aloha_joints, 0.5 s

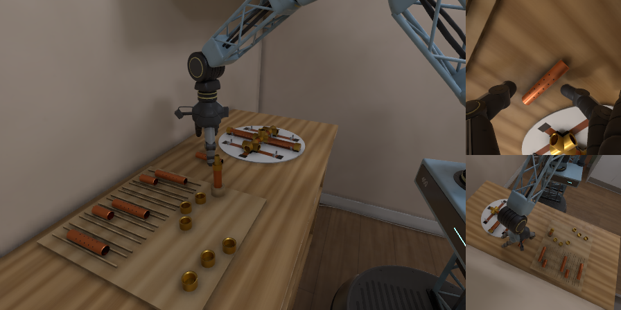R joints -10 42 -26 89 22 54 42, 796 -92 39, 1 0 -100, 43 -90 0, 73, tips 0 -57 176, 30 125 157, 0 39 178, -30 124 157. Torso joints 326. Base. Camera 498 631 437, 25 -85 -47, -96 -29 1
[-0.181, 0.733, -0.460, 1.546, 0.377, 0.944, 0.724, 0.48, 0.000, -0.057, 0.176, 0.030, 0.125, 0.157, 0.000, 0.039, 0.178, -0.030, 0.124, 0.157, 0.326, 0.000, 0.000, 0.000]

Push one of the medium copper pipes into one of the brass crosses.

[-0.261, 0.763, -0.587, 1.549, 0.483, 0.976, 1.120, 0.27, 0.000, -0.037, 0.176, 0.030, 0.125, 0.157, 0.000, 0.026, 0.178, -0.030, 0.125, 0.157, 0.326, 0.000, 0.000, 0.000]
